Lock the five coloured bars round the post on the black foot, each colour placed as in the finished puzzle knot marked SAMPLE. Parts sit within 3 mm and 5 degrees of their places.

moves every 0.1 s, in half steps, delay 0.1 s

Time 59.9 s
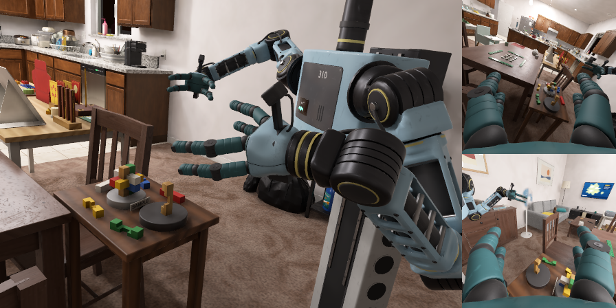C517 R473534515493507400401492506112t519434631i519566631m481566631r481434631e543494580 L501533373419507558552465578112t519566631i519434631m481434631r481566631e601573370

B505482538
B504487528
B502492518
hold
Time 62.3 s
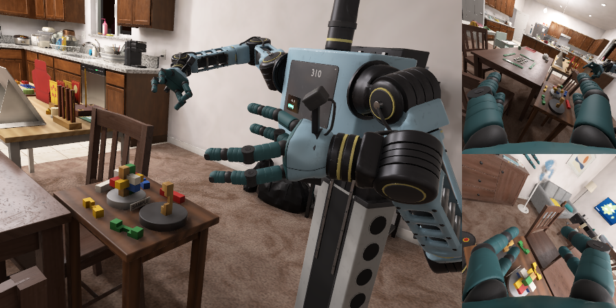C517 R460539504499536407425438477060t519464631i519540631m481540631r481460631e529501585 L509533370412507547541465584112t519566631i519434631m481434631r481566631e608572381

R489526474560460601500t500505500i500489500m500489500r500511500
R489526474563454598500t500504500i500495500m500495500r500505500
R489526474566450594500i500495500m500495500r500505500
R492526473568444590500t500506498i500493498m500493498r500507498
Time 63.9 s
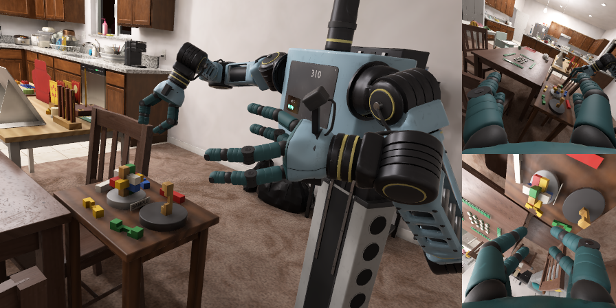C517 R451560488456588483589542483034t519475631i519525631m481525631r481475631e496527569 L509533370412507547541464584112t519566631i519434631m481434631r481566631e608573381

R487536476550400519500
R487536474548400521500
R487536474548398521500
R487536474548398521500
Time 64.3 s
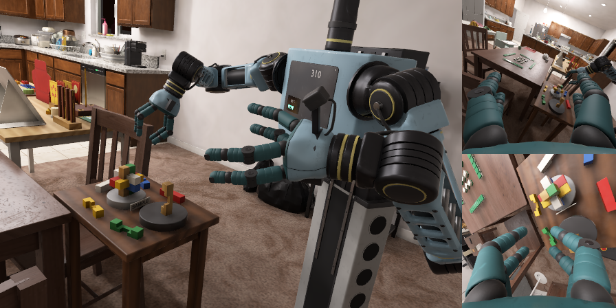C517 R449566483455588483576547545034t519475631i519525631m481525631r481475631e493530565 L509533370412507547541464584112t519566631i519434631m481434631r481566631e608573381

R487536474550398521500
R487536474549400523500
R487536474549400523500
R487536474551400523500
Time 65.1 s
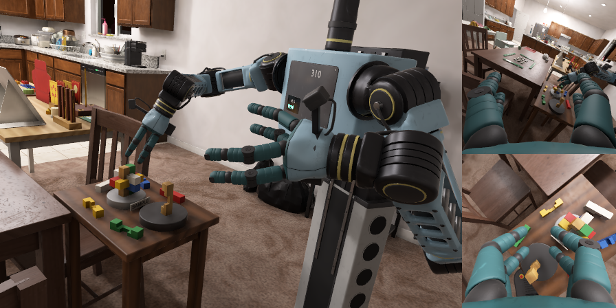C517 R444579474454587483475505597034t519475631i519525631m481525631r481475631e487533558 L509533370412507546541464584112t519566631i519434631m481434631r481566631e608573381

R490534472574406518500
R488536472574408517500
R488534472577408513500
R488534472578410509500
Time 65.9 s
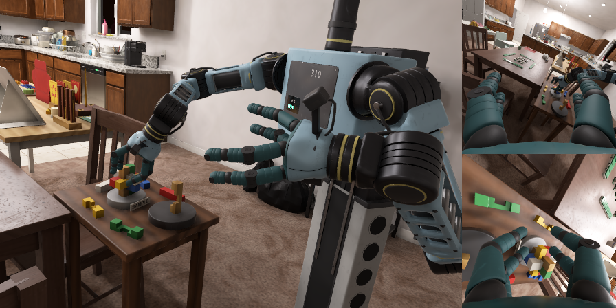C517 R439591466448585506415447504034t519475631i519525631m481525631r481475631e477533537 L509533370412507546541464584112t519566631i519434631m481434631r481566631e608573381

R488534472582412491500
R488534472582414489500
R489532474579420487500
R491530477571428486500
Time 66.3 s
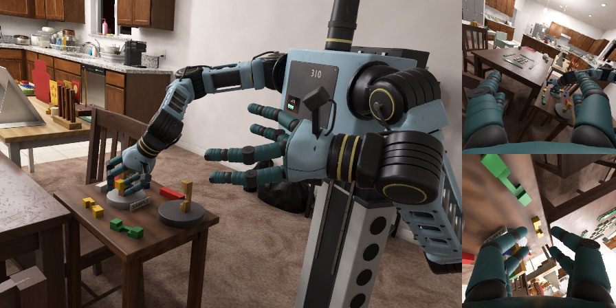C517 R437596461444581518428463442034t519475631i519525631m481525631r481475631e474531524 L509533370412507546541464584112t519566631i519434631m481434631r481566631e608573381

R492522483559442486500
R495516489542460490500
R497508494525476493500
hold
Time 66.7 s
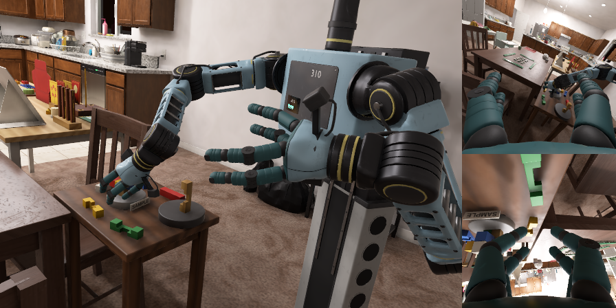C517 R435601458442577527452495412034t519475631i519525631m481525631r481475631e473529514 L509533370412507547541464584112t519566631i519434631m481434631r481566631e608573381

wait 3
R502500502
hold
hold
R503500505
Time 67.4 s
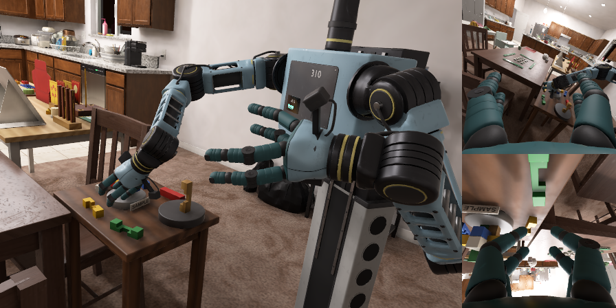C517 R435601457442577528457500410034t519475631i519525631m481525631r481475631e474529512 L509533370412507547541464584112t519566631i519434631m481434631r481566631e608573381

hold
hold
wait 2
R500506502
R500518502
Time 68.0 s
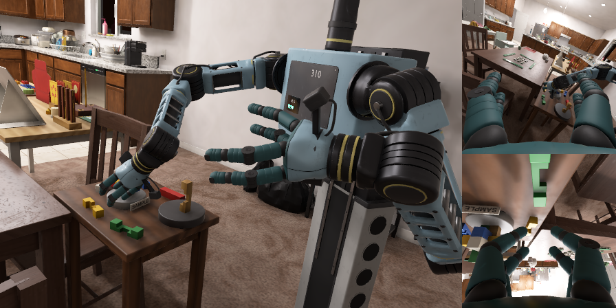C517 R435601458442577528457500410034t519475631i519525631m481525631r481475631e474529513 L509533370412507547541464584112t519566631i519434631m481434631r481566631e608573381

R500538502
R500556502
R498568502
R498572502
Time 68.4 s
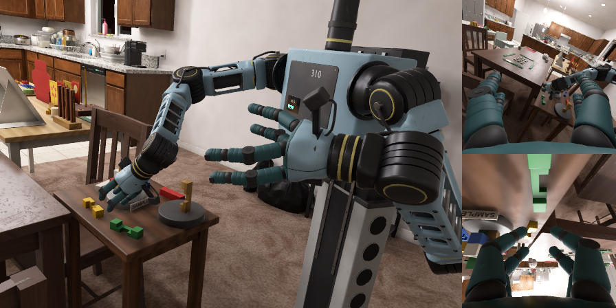C517 R435607458442577528457500410034t519475631i519525631m481525631r481475631e474532511 L509533370412507547541464584112t519566631i519434631m481434631r481566631e608573381

R500562500
R502548502
R502532502
R502520502
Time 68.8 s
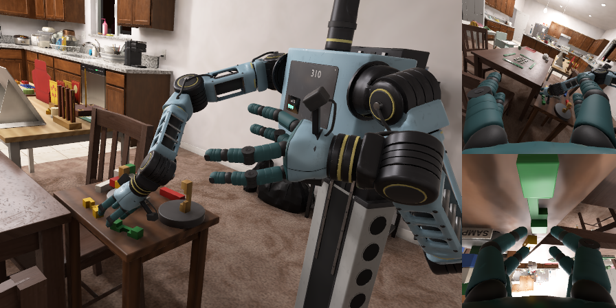C517 R434617457442577528456500410034t519475631i519525631m481525631r481475631e476537508 L509533370412507547541464584112t519566631i519434631m481434631r481566631e608573381

hold
hold
hold
hold
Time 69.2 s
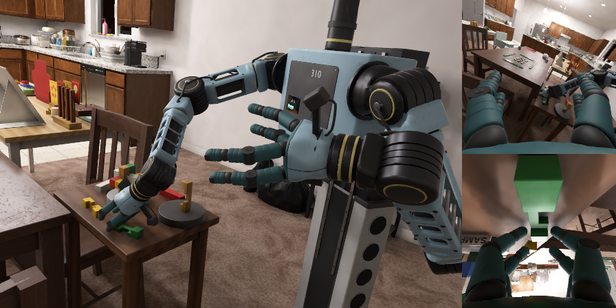C517 R434620457442577528457500410034t519475631i519525631m481525631r481475631e477538507 L509533370412507547541464584112t519566631i519434631m481434631r481566631e608573381

hold
hold
R500498502
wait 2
Rt500512500i500488500m500488500r500512500
hold
Rt500506500i500494500m500494500r500506500
Rt500502499i500497499m500498499r500502499
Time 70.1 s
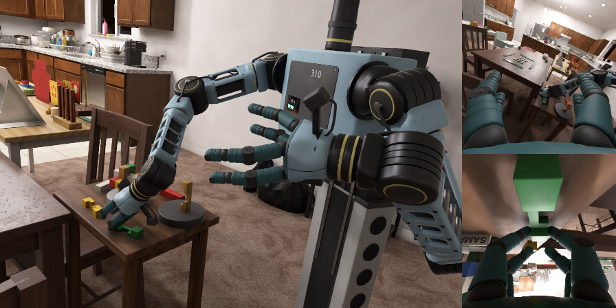C517 R434620457442577528457500410020t519483632i519519632m481516631r481484631e477538507 L509533370412507547541464584112t519566631i519434631m481434631r481566631e608573381

R502498502i500496498
R502494500
R504484501500500498500
R506470499497500494500
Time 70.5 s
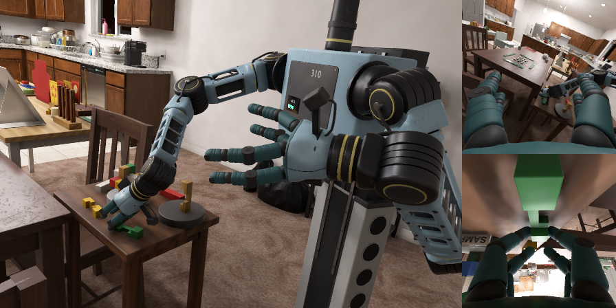C517 R434619457442577528457500410020t519482631i519519631m481515631r481485631e477538507 L509533370412507547541464584112t519566631i519434631m481434631r481566631e608573381

R513454496494500487500
R521436493491500481500
R536428485487500474500
R549430479484500468500
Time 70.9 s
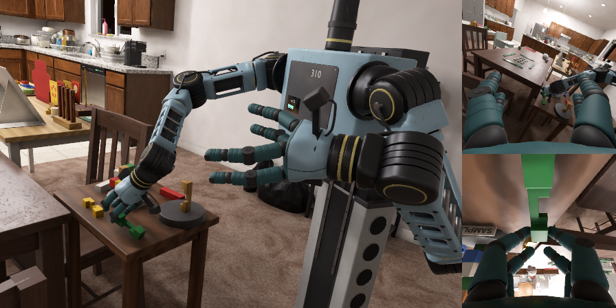C517 R437612456448582525457500410020t519482631i519519631m481515630r481485630e475534510 L509533370412507547541464584112t519566631i519434631m481434631r481566631e608573381

R560442474485500466500
R563458470485500466500
R556476474486500470500
R543488482489500476500
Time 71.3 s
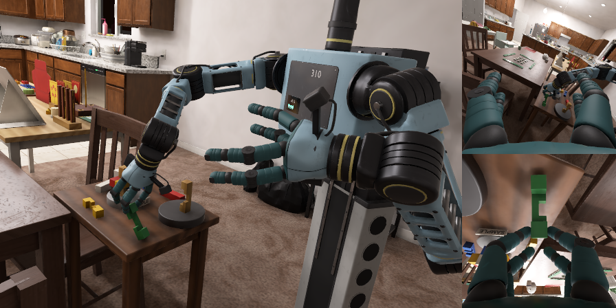C517 R446603452464592517457500410020t519482631i519519631m481515630r481485630e473530515 L509533370412507547541464584112t519566631i519434631m481434631r481566631e608573381

R528496490
R515498496
hold
R504500501498500498500
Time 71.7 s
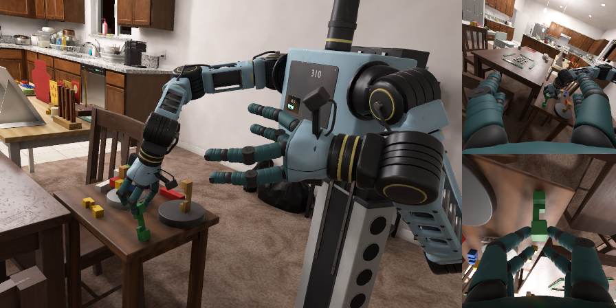C517 R451602449471595514457500410020t519482631i519519631m481515630r481485630e473529515 L509533370412507547541464584112t519566631i519434631m481434631r481566631e608573381

R502500502
hold
Rt500504498i500494498m500497499r500503499
R502498502t500511495i500483493m500486494r500514494
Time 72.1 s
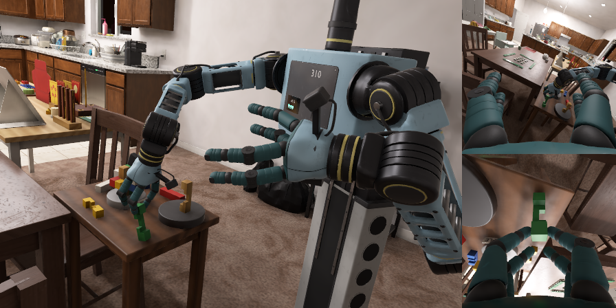C517 R451603449472595513457500410020t519483631i519519631m481515630r481485630e473530516 L509533370412507547541464584112t519566631i519434631m481434631r481566631e608573381

R502494502t500519491i500471485m500475486r500525486
R502482502t500522489i500465480m500473483r500527483
R503470506502502502500m500479487r500521487e499494506
R509452521503504505500t500522490i500465480m500479487r500521487
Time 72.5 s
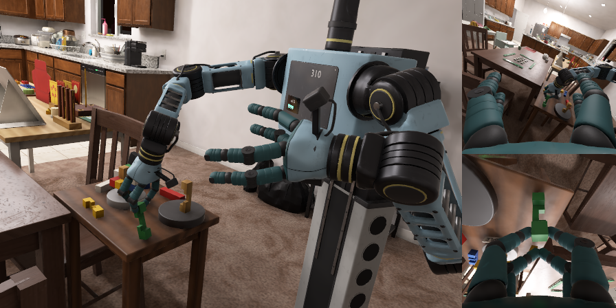C517 R451601450472595513457500410017t519485630i519518631m481505626r481495626e473529516 L509533370412507547541464584112t519566631i519434631m481434631r481566631e608573381

R521438539505506507500
R533430569509510511500
R547434595512514516500
R558454619513518520500
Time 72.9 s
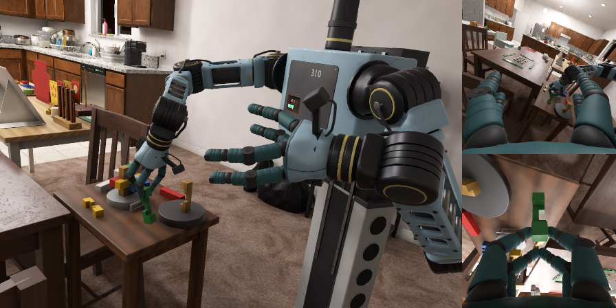C517 R454592457468593517454500411017t519485630i519518631m481505626r481495626e473526521 L509533370412507547541464584112t519566631i519434631m481434631r481566631e608572381

R564476632515520522500
R567502629515520522500
R567522614515518520500
R561532583512514516500
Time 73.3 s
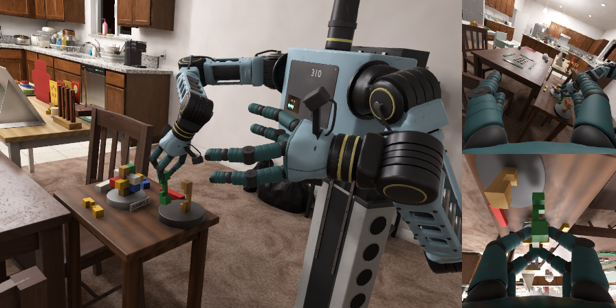C517 R464588477459587527445500416017t519485630i519518631m481505626r481495626e474523534 L509533370412507547541464584112t519566631i519434631m481434631r481566631e608572381

R551532552509510511500
R537526523e497504492
R523516507e495496481
hold
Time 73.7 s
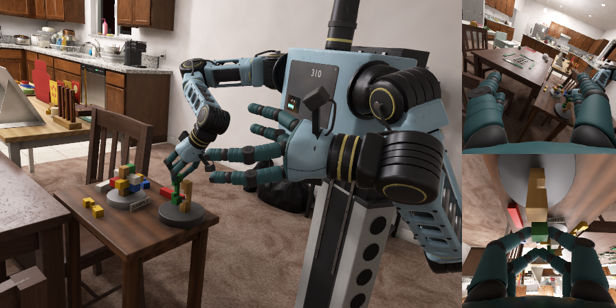C517 R472593485455583533441500419017t519485630i519518631m481505626r481495626e475525537 L509533370412507547541464584112t519566631i519434631m481434631r481566631e608572381

hold
R504502503500502500500
hold
hold
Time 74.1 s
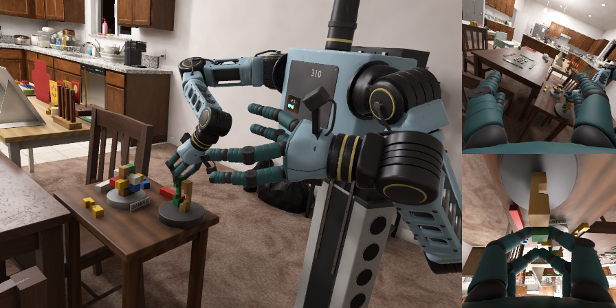C517 R472593485455583533440500420017t519485630i519518631m481505626r481495626e475525536 L509533370412507547541464584112t519566631i519434631m481434631r481566631e608572381

hold
R502500500
R504500499500500502500
R506502499499500504500
R508504497497498504500
R510506497497498504500i500464479
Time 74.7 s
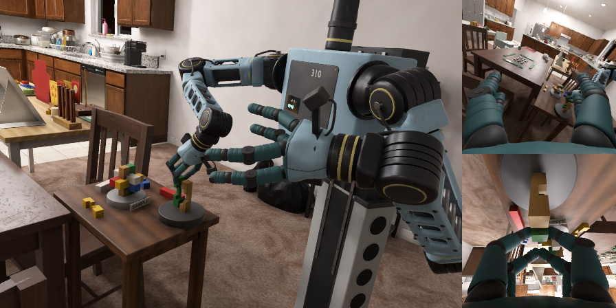C517 R472594485454582533440499420017t519485630i519518631m481505626r481495626e475525536 L509533370412507547541464584112t519566631i519434631m481434631r481566631e608572381

R508506497
hold
R504504501
R502504502
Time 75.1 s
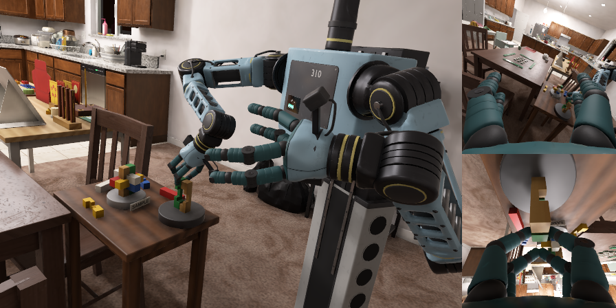C517 R474595484453582532441498419017t519485630i519518631m481505626r481495626e475526535 L509533370412507547541464584112t519566631i519434631m481434631r481566631e608572381

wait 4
R502498500
hold
R502496502
R500498502
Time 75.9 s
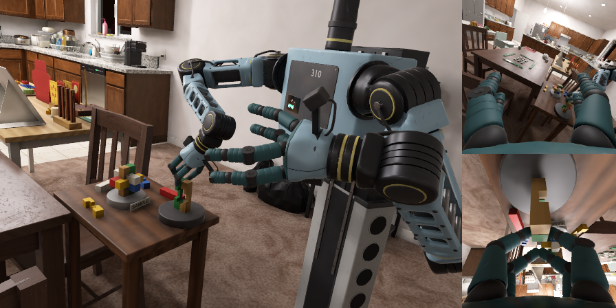C517 R474595484453582532441498419017t519485630i519518631m481505626r481495626e475526535 L509533370412507547541464584112t519566631i519434631m481434631r481566631e608572381

R500500502
hold
R502502500
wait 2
R502500502
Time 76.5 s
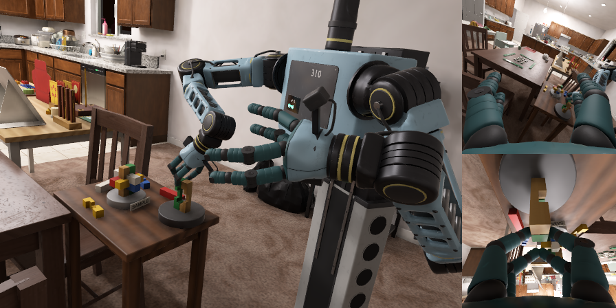C517 R474595484453582532441498419017t519485630i519518631m481505626r481495626e475526535 L509533370412507547541464584112t519566631i519434631m481434631r481566631e608572381

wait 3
R502498502
hold
R502496502498500498500
R500498502
R500500502
R500502502
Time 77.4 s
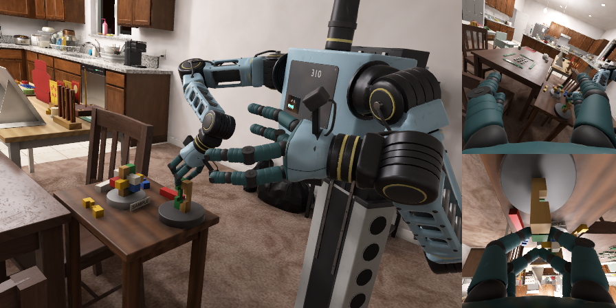C517 R474595484454583532441498419017t519485630i519518631m481505626r481495626e475526535 L509533370412507547541464584112t519566631i519434631m481434631r481566631e608572381

R502502500
R502502500
hold
hold
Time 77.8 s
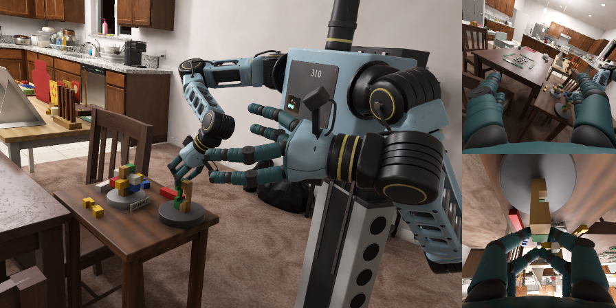C517 R474595484454583532441498419017t519485630i519518631m481505626r481495626e475526535 L509533370412507547541464584112t519566631i519434631m481434631r481566631e608572381

Rt500516494i500471486m500484491r500516491
Rt500506498i500490496m500494497r500506497
Rt500499500i500501500m500501500r500499500
Rt500497500i500503500m500503500r500497500
Rt500495500i500505500m500505500r500495500
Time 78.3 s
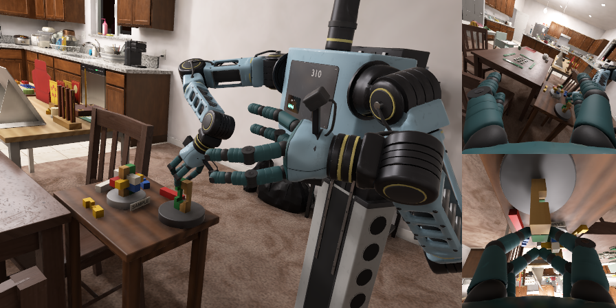C517 R474595484454583532441498419020t518483630i519519631m481507627r481493627e475526535 L509533370412507547541464584112t519566631i519434631m481434631r481566631e608572381

Rt500492500i500507500m500512502r500488502
Ri500505500m500514503r500486503
Rt500497500i500502500m500512503r500488503
Rm500508502r500492502
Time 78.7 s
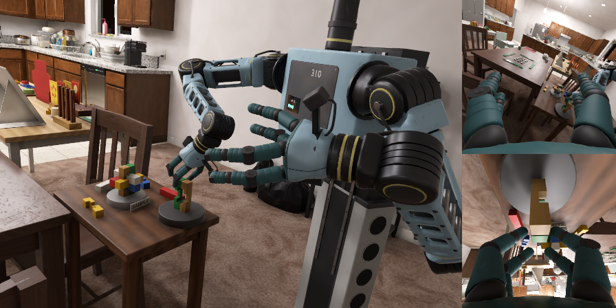C517 R474596484454583532441498419034t518475630i519525631m481518629r481482629e475526535 L509533370412507547541464584112t519566631i519434631m481434631r481566631e608572381

R502496502t500500501
R502492502m500503501r500497501
R500482502498500500500
R499472504494504501500
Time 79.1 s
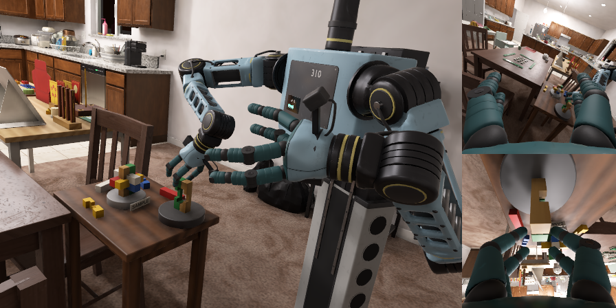C517 R474595484454583532441498419034t518475631i519525631m481524631r481476631e475526535 L509533370412507547541464584112t519566631i519434631m481434631r481566631e608572381

R495460509482512501500
R490452517467526503500
R482452528447542505500
R477458535433558505500
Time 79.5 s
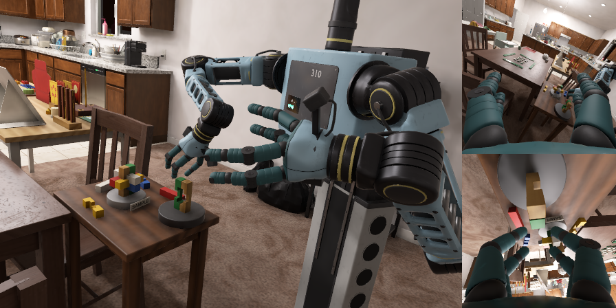C517 R472588486456587523432485428034t518475631i519525631m481525631r481475631e478522545 L509533370412507547541464584112t519566631i519434631m481434631r481566631e608572381

R472468542424574506500
R469476546424584506500
R467486548428592506500
R465492548434598507500
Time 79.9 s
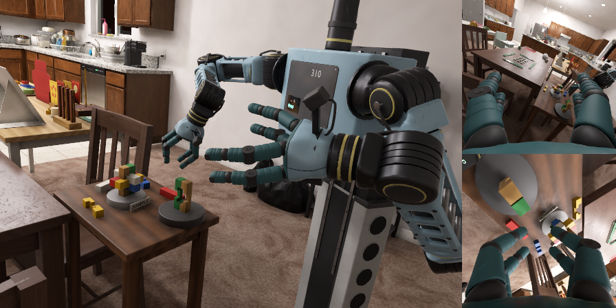C517 R467584493460591504411462477034t518475631i519525631m481525631r481475631e491520565 L509533370412507547541464584112t519566631i519434631m481434631r481566631e608572381

R465496546439600506500
R465498546439602506500
R467498548441602502500
R467498548442602498500
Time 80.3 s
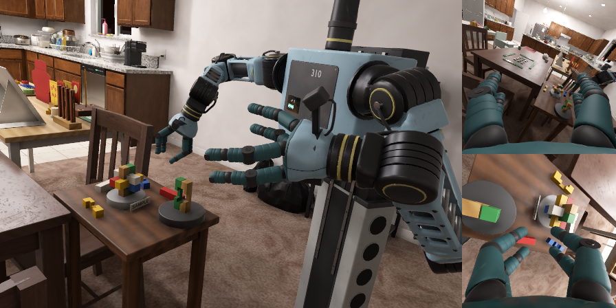C517 R461583500457590496417463542034t518475631i519525631m481525631r481475631e502518575 L509533370412507547541464584112t519566631i519434631m481434631r481566631e608572381

R465498548445604490500
R463498547450604485500
R465500546453604477500
R465498546457604474500
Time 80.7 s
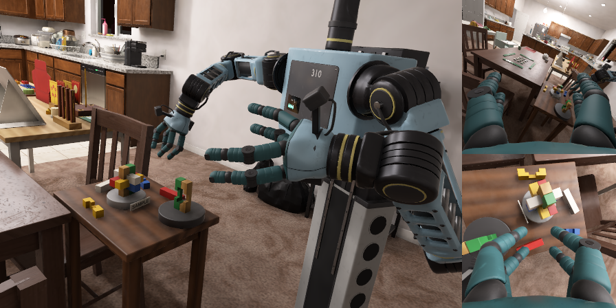C517 R456583506460591493449484584034t518475631i519525631m481525631r481475631e507517578 L509533370412507547541464584112t519566631i519434631m481434631r481566631e608572381

R465498546462606470500
R463502545464606469500
R464516543469606465500
R466536542469602459500
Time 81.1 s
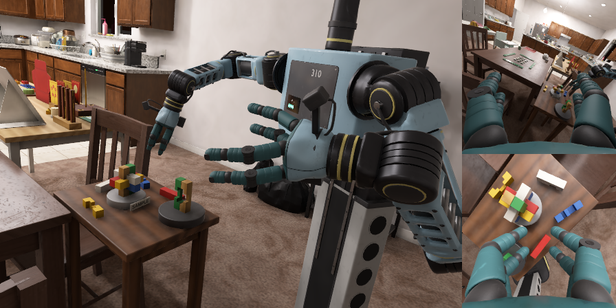C517 R450584514472596492506509599034t518475631i519525631m481525631r481475631e509516579 L509533370412507547541464584112t519566631i519434631m481434631r481566631e608572381

R468568540473598450500
R468596540474592442500
R471610536478580440500e437528457
R475608531481566445500e440530453
